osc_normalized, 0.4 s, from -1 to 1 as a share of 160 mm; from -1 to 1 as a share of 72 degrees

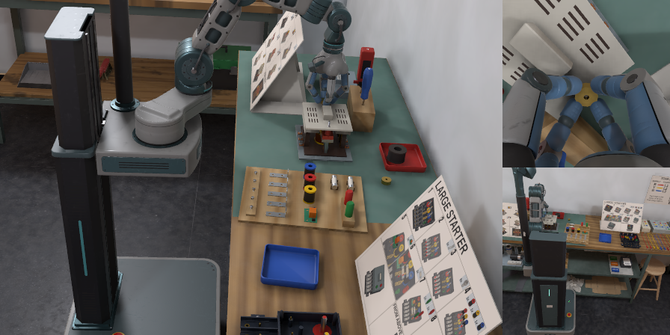R 553 156 125, -1 0 -100, -2 100 0, 22, tips 0 -20 157, 21 0 157, 0 20 157, -20 0 157. Base. Camera 216 -1570 1017, 6 83 -55, 100 -3 6

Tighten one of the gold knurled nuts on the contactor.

[0.000, -0.001, -0.003, -0.007, 0.000, -0.649, 0.92, 0.000, 0.000, 0.000, 0.000, 0.000, 0.000, 0.000, 0.000, 0.000, 0.000, 0.000, 0.000, 0.000, 0.000, 0.000]
